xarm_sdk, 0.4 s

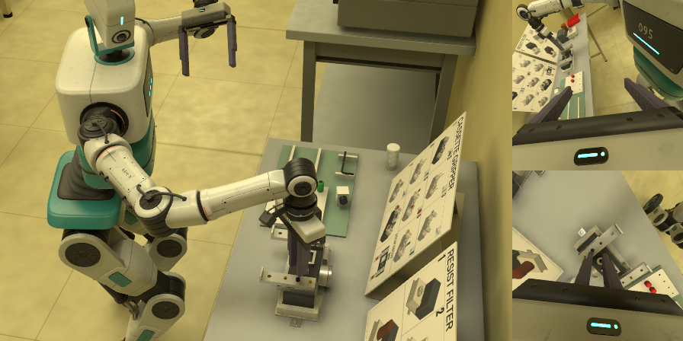R 493 -523 106, 1 0 -100, -43 90 0, 22. L 303 60 261, 1 -78 -63, -92 25 -32, 128. Base. Camera 368 -1552 1269, 3 76 -65, 100 -5 -2
right.set_servo_cartesian([492.6, -523.2, 106.0, -180.0, 0.4, -154.3])
right.set_gripper_position(147)
left.set_servo_cartesian([302.9, 60.2, 261.0, -153.3, -45.0, -124.8])
left.set_gripper_position(850)
base.move(0.0, 0.0, 0.0)

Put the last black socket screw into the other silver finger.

right.set_servo_cartesian([500.5, -454.2, 109.2, -180.1, -0.1, -119.3])
left.set_servo_cartesian([303.3, 60.1, 260.7, -153.3, -45.0, -124.8])
